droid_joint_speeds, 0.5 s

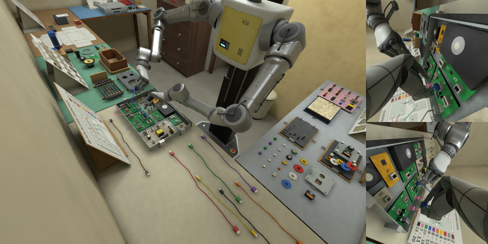R joints 14 72 -50 121 38 -11 -41, 563 -290 116, 74 5 -67, -1 100 5, 5, tips 16 35 134, 17 64 136, 7 48 68, -11 47 60. L joints 50 19 -90 94 -12 -43 23, 563 -158 65, 72 -4 -69, 0 100 -6, 17, tips 15 -28 134, 16 -74 136, 6 -47 78, -11 -43 71. Torso joints 819. Base. Camera 896 491 760, -47 -48 -74, -77 63 7

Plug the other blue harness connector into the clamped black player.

[-0.21, -0.32, 0.17, 0.16, -0.34, -0.36, 0.09, 1.00, 0.000, 0.000, 0.000, 0.000, 0.000, 0.000, 0.000, 0.000, 0.000, 0.000, 0.000, 0.000, 0.05, 0.33, -0.07, 0.66, 0.13, -0.35, -0.07, 0.84, 0.000, 0.000, 0.000, 0.000, 0.000, 0.000, 0.000, 0.000, 0.002, 0.000, 0.000, 0.000, -0.001, 0.000, 0.000, 0.000]
